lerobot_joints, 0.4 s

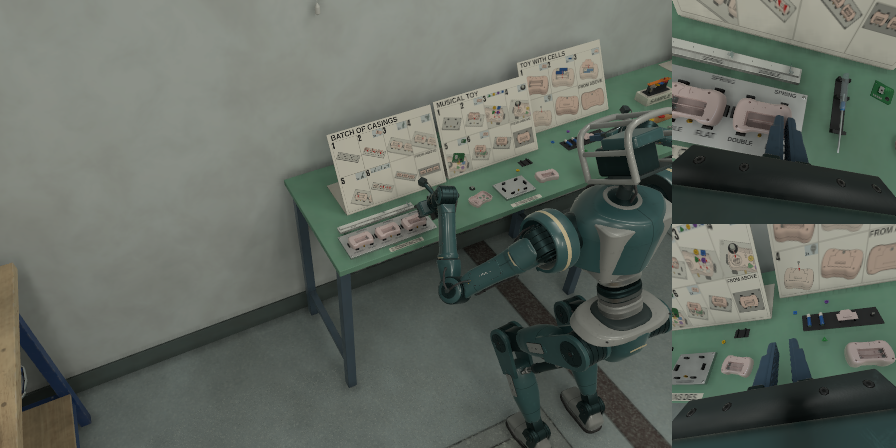R joints 68 95 -63 129 -117 44 40, 473 -356 972, 82 13 -56, 15 -99 -1, 16. L joints 22 40 0 119 -142 100 18, 490 354 868, 56 3 -83, 2 -100 -3, 4. Torso joints 287. Base. Camera -792 1158 2242, 68 -25 -68, -40 -92 -6
{"right_j1.pos": 68.2, "right_j2.pos": 94.6, "right_j3.pos": -63.2, "right_j4.pos": 129.2, "right_j5.pos": -116.8, "right_j6.pos": 44.4, "right_j7.pos": 39.6, "right_grip.pos": 15, "left_j1.pos": 21.7, "left_j2.pos": 40.4, "left_j3.pos": -0.1, "left_j4.pos": 118.8, "left_j5.pos": -142.1, "left_j6.pos": 100.2, "left_j7.pos": 18.1, "left_grip.pos": 4, "t1.pos": 286.7, "forward.pos": 0.0, "left.pos": 0.0, "turn_left.pos": 0.0}

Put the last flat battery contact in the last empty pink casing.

{"right_j1.pos": 68.1, "right_j2.pos": 94.6, "right_j3.pos": -63.3, "right_j4.pos": 129.3, "right_j5.pos": -117.0, "right_j6.pos": 44.2, "right_j7.pos": 39.7, "right_grip.pos": 15, "left_j1.pos": 27.9, "left_j2.pos": 43.4, "left_j3.pos": -5.8, "left_j4.pos": 113.8, "left_j5.pos": -136.8, "left_j6.pos": 104.5, "left_j7.pos": 21.0, "left_grip.pos": 6, "t1.pos": 287.6, "forward.pos": 0.0, "left.pos": -0.1, "turn_left.pos": 0.0}
